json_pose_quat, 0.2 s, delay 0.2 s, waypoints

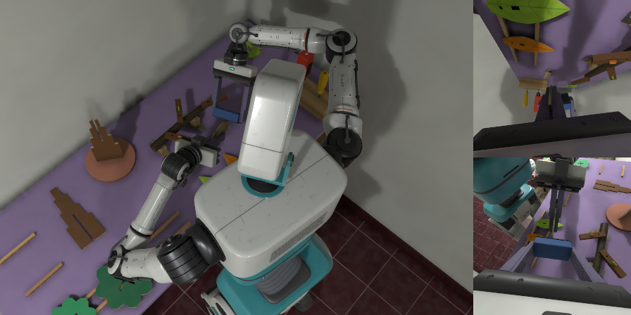R 423 -164 175, -39 46 -79, 88 44 -18, 89. L 382 -100 152, 30 -79 -54, 88 45 -17, 3. Base. Camera -269 353 1422, 38 -31 -87, -60 -80 2
{"right": {"position": [0.423, -0.164, 0.175], "rotation": [0.308, -0.523, -0.790, -0.090], "gripper": 0.089}, "left": {"position": [0.382, -0.100, 0.152], "rotation": [0.365, 0.422, 0.768, -0.313], "gripper": 0.003}, "base": [0.000, 0.000, 0.000]}

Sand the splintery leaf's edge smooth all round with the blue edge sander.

{"right": {"position": [0.423, -0.171, 0.162], "rotation": [0.310, -0.523, -0.789, -0.089], "gripper": 0.079}, "left": {"position": [0.383, -0.102, 0.154], "rotation": [0.368, 0.421, 0.766, -0.318], "gripper": 0.000}, "base": [0.000, 0.000, -0.001]}
